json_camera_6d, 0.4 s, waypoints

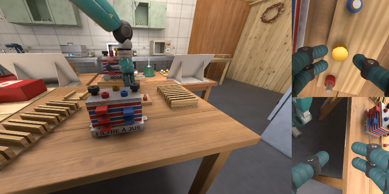R 285 -9 -37, -69 50 53, -28 -86 43, 30, tips 0 -24 145, 12 23 147, -12 23 146. L -81 -27 459, 1 89 45, -42 -41 81, 33, tips 0 25 146, 12 -24 147, -12 -24 147. Base. Head 28 27. Camera 256, 0 -89 -45
{"right": {"position": [0.285, -0.009, -0.037], "rotation": [-0.664, -0.150, -0.732, -0.285, -0.855, 0.433], "gripper": 0.030, "thumb": [0.000, -0.024, 0.145], "index": [0.012, 0.023, 0.147], "middle": [-0.012, 0.023, 0.146]}, "left": {"position": [-0.081, -0.027, 0.459], "rotation": [-0.907, 0.199, -0.371, -0.421, -0.406, 0.811], "gripper": 0.033, "thumb": [0.000, 0.025, 0.146], "index": [0.012, -0.024, 0.147], "middle": [-0.012, -0.024, 0.147]}, "base": [0.000, 0.000, 0.000], "head": [0.485, 0.465]}

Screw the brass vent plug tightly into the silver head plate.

{"right": {"position": [0.285, -0.009, -0.037], "rotation": [-0.664, -0.150, -0.732, -0.285, -0.855, 0.433], "gripper": 0.029, "thumb": [0.000, -0.024, 0.145], "index": [0.012, 0.023, 0.147], "middle": [-0.012, 0.023, 0.146]}, "left": {"position": [-0.079, -0.002, 0.476], "rotation": [-0.909, 0.189, -0.372, -0.417, -0.404, 0.814], "gripper": 0.033, "thumb": [0.000, 0.025, 0.145], "index": [0.012, -0.024, 0.147], "middle": [-0.012, -0.025, 0.147]}, "base": [0.000, 0.000, 0.000], "head": [0.483, 0.463]}
